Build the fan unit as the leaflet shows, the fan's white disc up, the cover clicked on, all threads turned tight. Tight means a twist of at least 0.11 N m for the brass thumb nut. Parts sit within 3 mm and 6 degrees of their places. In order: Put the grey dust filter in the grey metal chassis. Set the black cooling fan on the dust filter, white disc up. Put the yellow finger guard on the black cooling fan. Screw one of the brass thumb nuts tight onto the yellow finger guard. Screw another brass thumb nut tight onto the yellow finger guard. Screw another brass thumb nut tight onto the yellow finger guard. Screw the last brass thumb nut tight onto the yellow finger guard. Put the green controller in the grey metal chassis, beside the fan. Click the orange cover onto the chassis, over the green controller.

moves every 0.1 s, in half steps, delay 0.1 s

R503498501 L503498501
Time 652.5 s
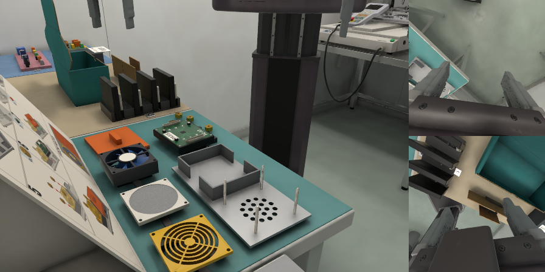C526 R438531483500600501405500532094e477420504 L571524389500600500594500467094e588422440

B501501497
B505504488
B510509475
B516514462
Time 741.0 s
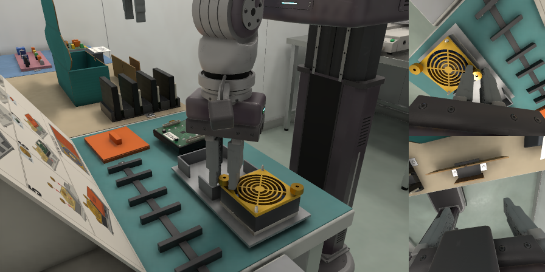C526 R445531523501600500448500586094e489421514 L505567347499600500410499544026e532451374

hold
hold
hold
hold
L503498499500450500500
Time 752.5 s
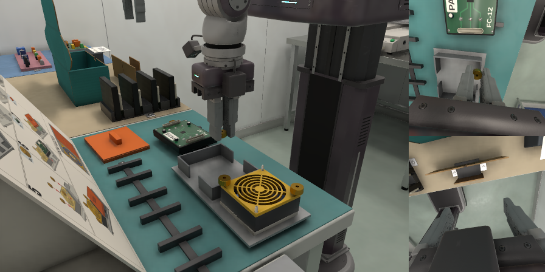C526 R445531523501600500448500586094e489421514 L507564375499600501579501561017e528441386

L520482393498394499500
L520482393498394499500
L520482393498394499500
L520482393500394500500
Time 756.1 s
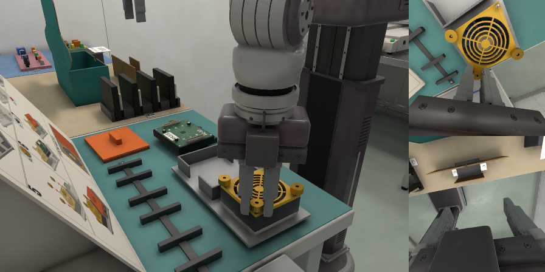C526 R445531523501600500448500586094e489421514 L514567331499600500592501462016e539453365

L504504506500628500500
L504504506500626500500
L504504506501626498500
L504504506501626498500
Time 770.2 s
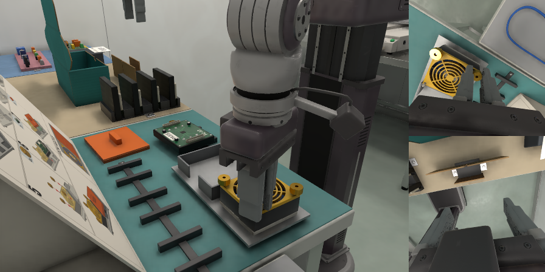C526 R445531523501600500448500586094e489421514 L514568332500600500423500437017e538454365

L502496501499626502500
L502496501499622502500
L502496501500606500500
L502496501500582500510
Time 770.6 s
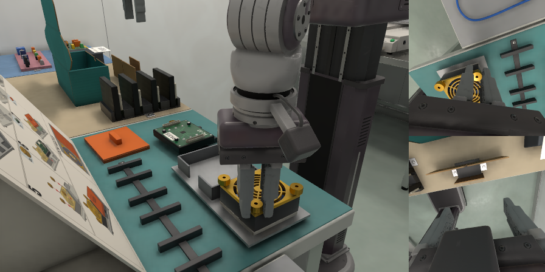C526 R445531523501600500448500586094e489421514 L514568332500600500401500516017e538454365

L502496501500546500509
L502496501500518500500
hold
hold
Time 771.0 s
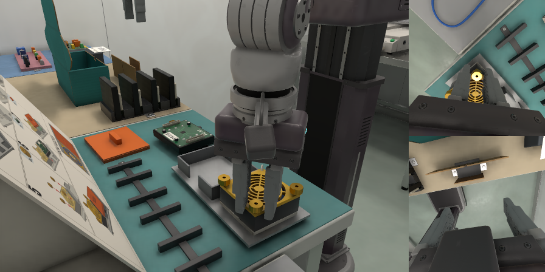C526 R445531523501600500448500586094e489421514 L514567332500600500407500537026e538454365

hold
L502500501500450500500
L501498503500400500500
L501498503500376500500
L502498501500374500500
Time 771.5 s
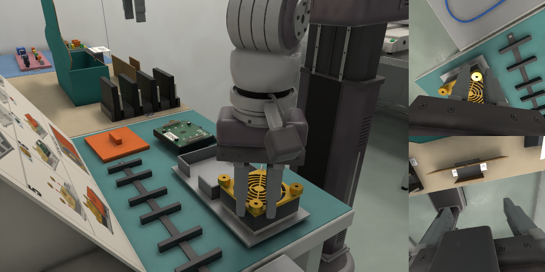C526 R445531523501600500448500586094e489421514 L513567332500600500400500493026e538454365

L502500501500374500500
L502498501500376500500
L502498501500376500500
L502498501500376500500
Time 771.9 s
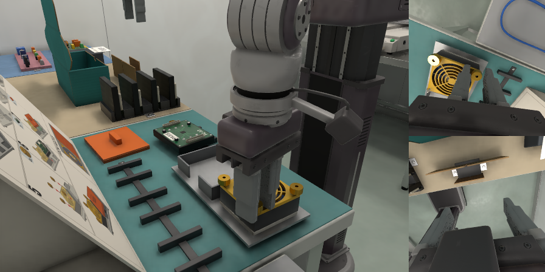C526 R445531523501600500448500586094e489421514 L513567332500600500443500418026e539454365

L502498501501374498500
L502498501501374498500
L502498501500376500500
L502498501500376500500
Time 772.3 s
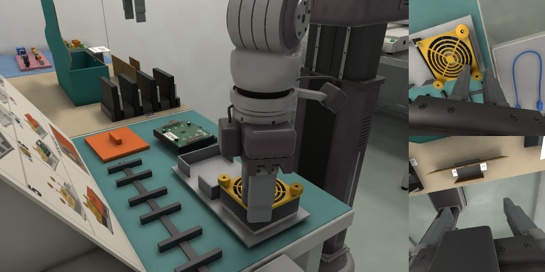C526 R445531523501600500448500586094e489421514 L514567332500600500530500405026e539454365

L502498501500376500500
L502498501500376500500
L501498503500376500500
L502498501500374500500
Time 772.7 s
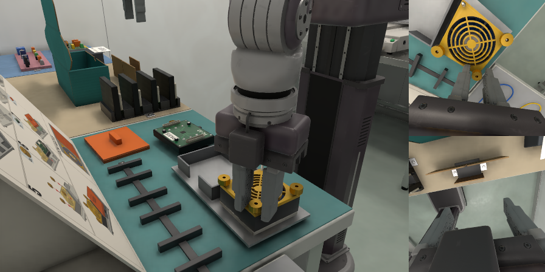C526 R445531523501600500448500586094e489421514 L514567332500600500593501463026e539454365

L502498501500374500500
L502498501500376500500
L502498501500376500500
L502500501500376500500
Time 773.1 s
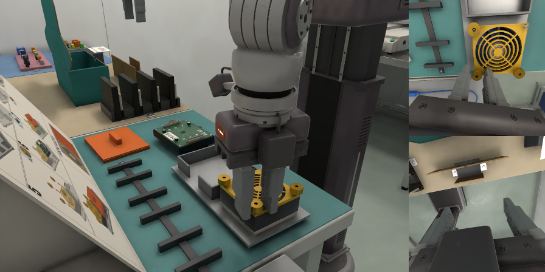C526 R445531523501600500448500586094e489421514 L514567332499600500587500550026e539454365

L502500501500374500500
L502498501500376500500
L502498501500376500500
L502498501500378500500
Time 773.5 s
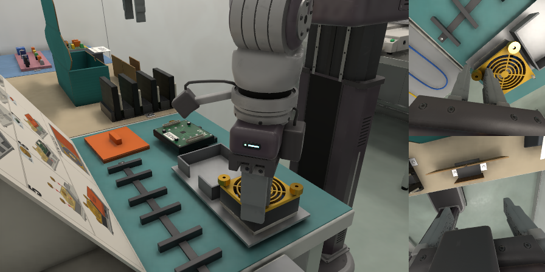C526 R445531523501600500448500586094e489421514 L514567332499600500515500599026e539454365

L502498501501394498500
L502498501501420498485
L502498501500454500500
L502498501500482500500
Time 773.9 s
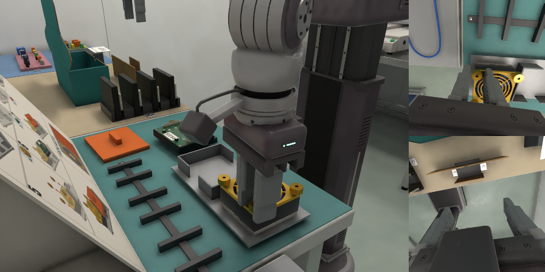C526 R445531523501600500448500586094e489421514 L514567332500600500449500586026e539454365

hold
hold
hold
hold
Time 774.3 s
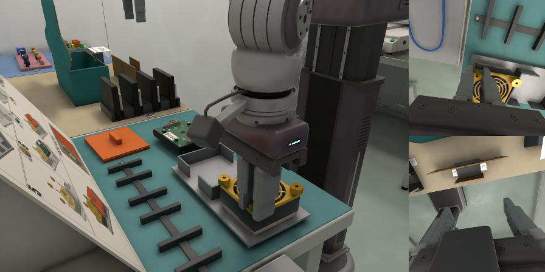C526 R445531523501600500448500586094e489421514 L514567332500600501446499584017e539454365

L502498501498500499493
hold
hold
L502498501499550502500
L502498501499600502500
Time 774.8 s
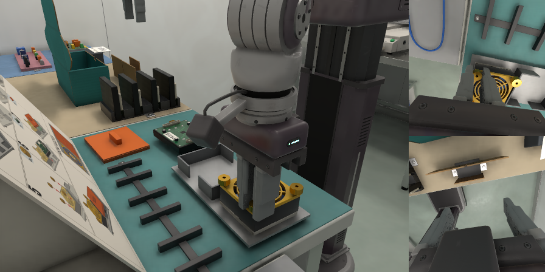C526 R445531523501600500448500586094e489421514 L514567332500600500449500586017e539454365

L501498503500622500500
L501498503500624500500
L501498503502624501500
L501498503502624501500
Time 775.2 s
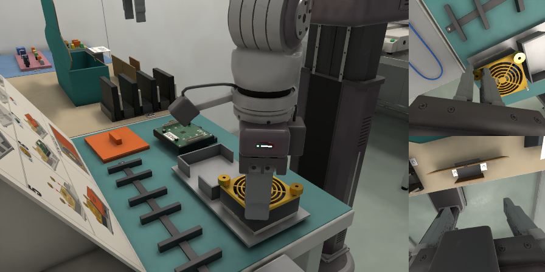C526 R445531522501600500448500586094e489421514 L514567331500600500533501595017e539454365

L501498503502626501500
L501498503500626500500
L501498503500624500500
L501498503502624501500
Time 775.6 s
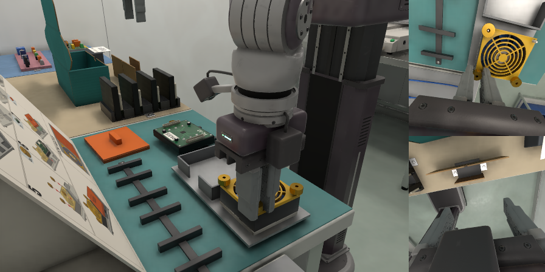C526 R445531522501600500448500586094e489421514 L514567331500600500594500534017e539454365

L501498503502624501500
L501498503499626502500
L501498503499626502500
L501498503500624500500
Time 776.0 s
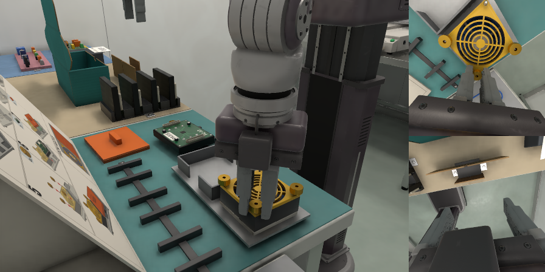C526 R445531523501600500448500586094e489421514 L514567331499600500585501447017e539454365

L501498503500624500500
L501498503500626500500
L501498503500626500500
L501498503500624500500
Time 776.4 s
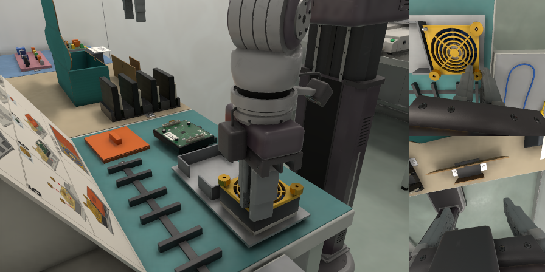C526 R445531523501600500448500586094e489421514 L514567332500600500512500401016e538454365

L502498501502624501500
L502498501502626501500
L502498501499626502500
L502498501499626502500
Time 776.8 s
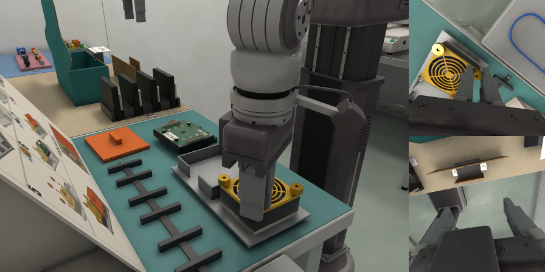C526 R445531523501600500448500586094e489421514 L514568332500600501430500429017e539454365

L502498501499624502500
L502498501500620500500
L502498501500604500500
L502498501500582500510
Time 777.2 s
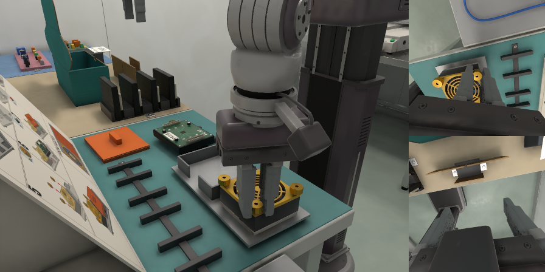C526 R445531523501600500448500586094e489421514 L514568332500600500400500508016e538454365

L502498501500548500500
hold
hold
hold
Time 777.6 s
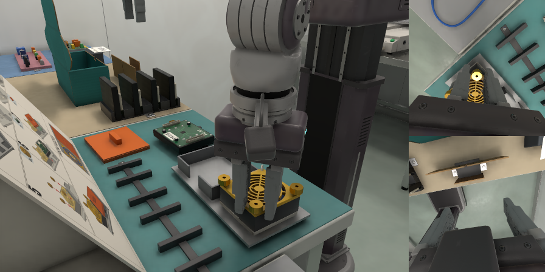C526 R445531523501600500448500586094e489421514 L514567332500600500407500536026e538454365

hold
L502498501500450500500
L502498501500402500500
L502498501500378500500
L502498501500376500500
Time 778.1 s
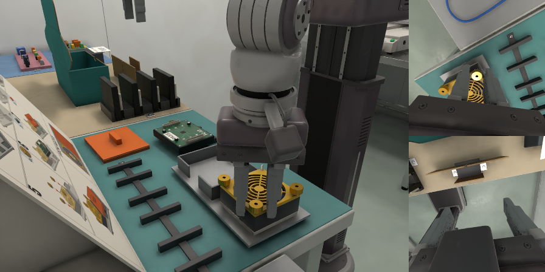C526 R445531523501600500448500586094e489421514 L514567332500600500400500493026e539454365

L502498501500374500500
L501498503500374500500
L501498503500376500500
L502498501501376498500
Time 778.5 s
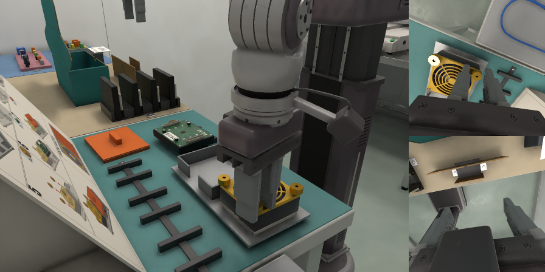C526 R445531523501600500448500586094e489421514 L514567332499600500444500417026e539454365

L502498501501374498500
L502500501500376500500
L502500501500376500500
L502498501501374498500
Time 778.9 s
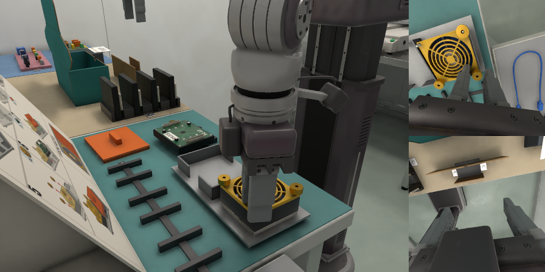C526 R445531523501600500448500586094e489421514 L514568332499600500529501404026e539454365

L500498500501374498500
L500498500500376500500
L502498501500376500500
L504498502500376500500
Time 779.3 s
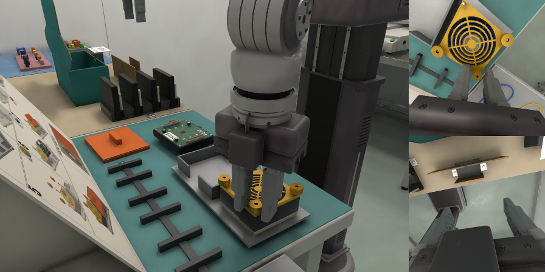C526 R445531523501600500448500586094e489421514 L513567332499600501593501463026e539454365

L502498501500376500500
L502498501500374500500
L502498501500376500500
L502498501501376498500
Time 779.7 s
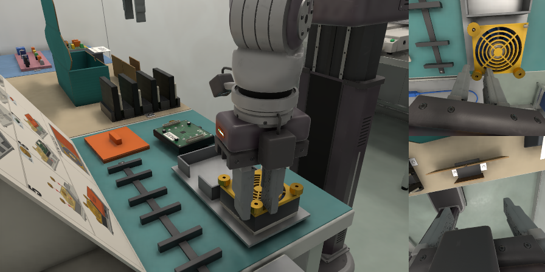C526 R445531523501600500448500586094e489421514 L514567332499600500587501550026e539454365

L500498500501374498500
L500498500498378499500
L502498501498398499500
L501498503500424500473
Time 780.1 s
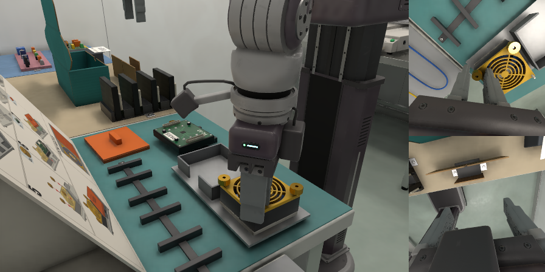C526 R445531523501600500448500586094e489421514 L513567332500600500518500598026e539454365

L502498501500456500500
hold
hold
L502498501500500500500
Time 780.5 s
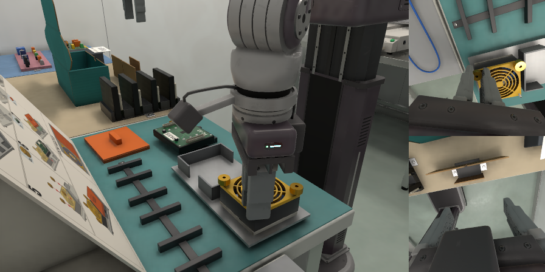C526 R445531523501600500448500586094e489421514 L513567332500600500491500600017e539454365

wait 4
L502498501500544500500
L502498501500588500500
L502498501499608502500
L502498501499608502500
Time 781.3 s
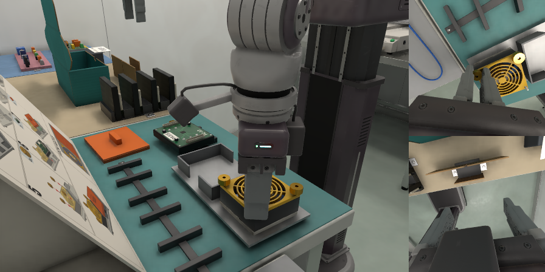C526 R445531523501600500448500586094e489421514 L513567332500600500530500595017e539454365

L502498501500608500500
L502498501500608500500
L502498501500608500500
L502498501500610500500
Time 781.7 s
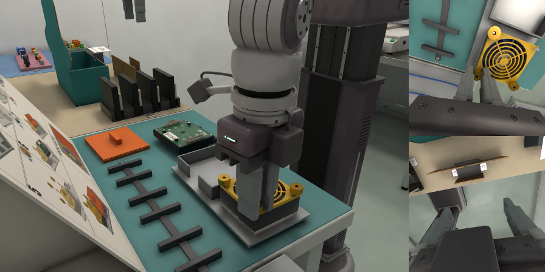C526 R445531523501600500448500586094e489421514 L514567332500600500588500547017e539454365

L502498501500608500500
L502498501502608501500
L502498501502608501500
L502498501499610502500
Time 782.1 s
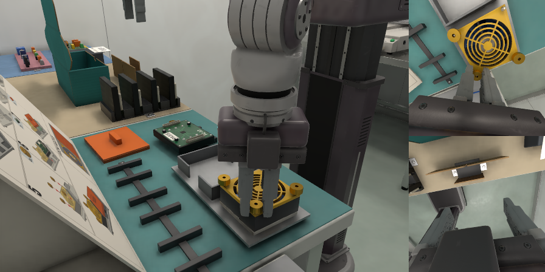C526 R445531523501600500448500586094e489421514 L514567332500600501596500471017e539454365

L502498501499610502500
L502498501499610502500
L502498501500610500500
L502498501500608500500
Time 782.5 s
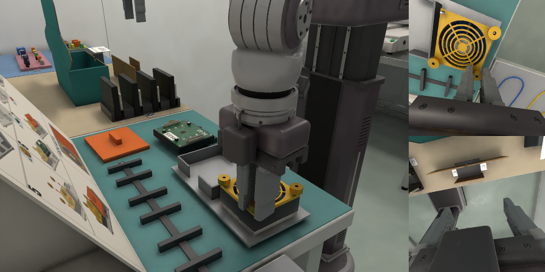C526 R445531523501600500448500586094e489421514 L514567332500600500547500412016e539454365

L500498500500608500500
L501498503500608500500
L501498503502610501500
L501498503502610501500
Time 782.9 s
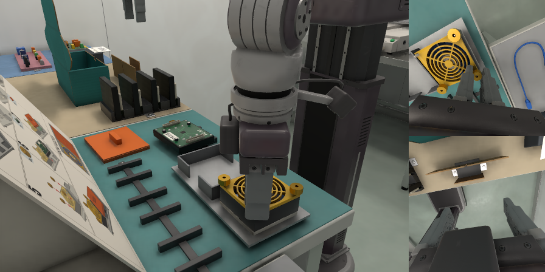C526 R445531523501600500448500586094e489421514 L514567332500600500472500404017e539454365

L501498503500610500500
L502498501499604502500
L502498501499566502500
L502498501500528500500
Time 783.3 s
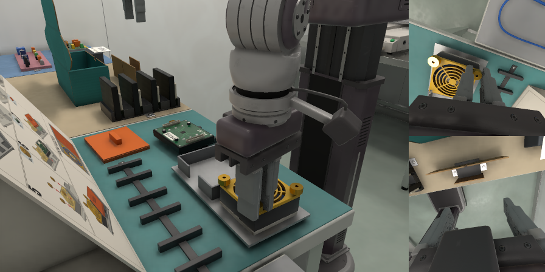C526 R445531523501600500448500586094e489421514 L514567332500600500415500448017e539454365

L502498501
hold
L502498501500500500517
hold
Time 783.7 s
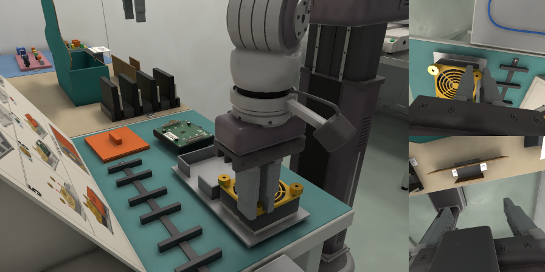C526 R445531523501600500448500586094e489421514 L514567332500600500412500452017e539454365

hold
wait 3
L502496501
L500478504500496500500
L496458514500488500500
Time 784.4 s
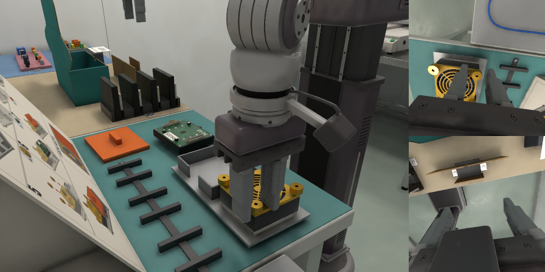C526 R445531523501600500448500586094e489421514 L514567332500600500412500452034e539453366

L487456538500466500500
L477470566500442500500
L469486589500422500500
L463498597500412500500
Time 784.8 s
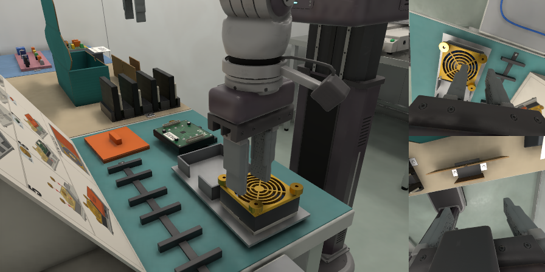C526 R445531523501600500448500586094e489421514 L510560341500600500430500428034e536445373

L463506602503408499500
L463508602503406499500
L463508602500406500500
L463508602500408500500
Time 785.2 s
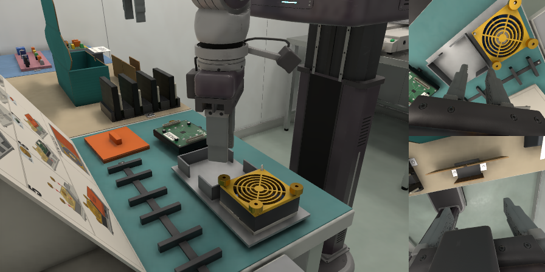C526 R445531523501600500448500586094e489421514 L502561362500600500489500401034e528443385

L463506602502408501500
L463506602502408501500
L462508599502408501500
L462508599502406501500
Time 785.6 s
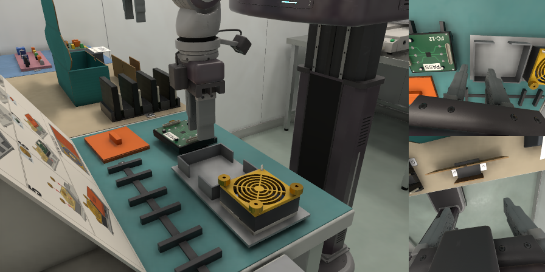C526 R445531523501600500448500586094e489421513 L494562383500600500552500415034e522443397

L463508602500406500500
L463506602500408500500
L463506602502408501500
L462506599501408503500
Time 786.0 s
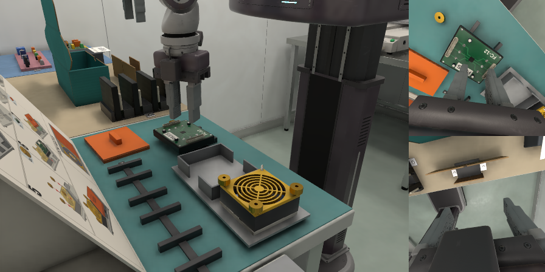C526 R445531523501600500448500586094e489421513 L486564404501600500594499466034e516444411

L466508596501412503500
L467510588502420501500
L477518562502442501500
L487526534502468501500
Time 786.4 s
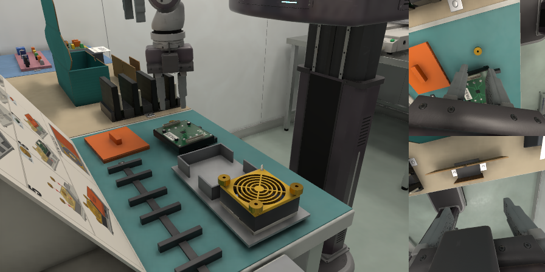C526 R445531523501600500448500586094e489421513 L479566423500600500597500525034e512448423

L497520512
hold
L503498499499500502500
L502498501
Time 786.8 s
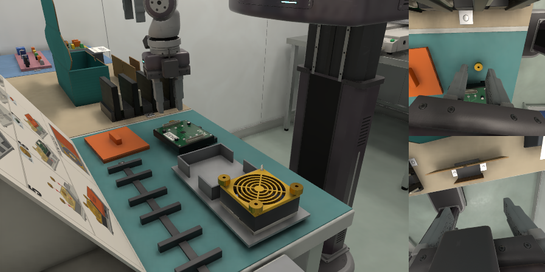C526 R445531523501600500448500586094e489421513 L478570425500600501594500533034e511451424

hold
L503502499
L505518498
L509536500
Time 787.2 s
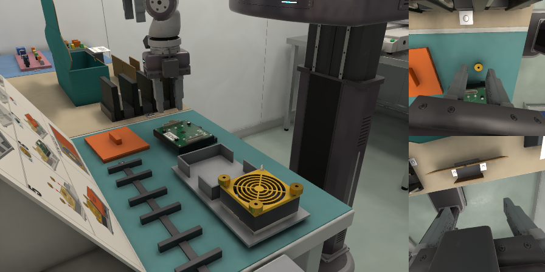C526 R445531523501600500448500586094e489421513 L478570425500600500594500533034e511452424

L509544500
L504538500
L503524499
L504512500502500501477
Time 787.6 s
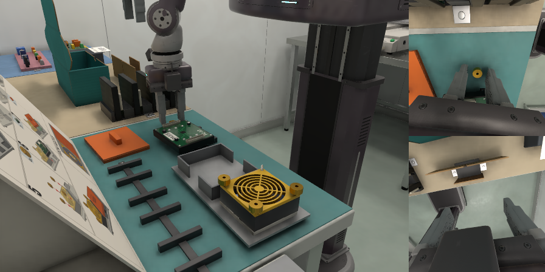C526 R445531523501600500448500586094e489421513 L479579425500600500594500533034e509458424

hold
hold
hold
hold
L503478499500500500492
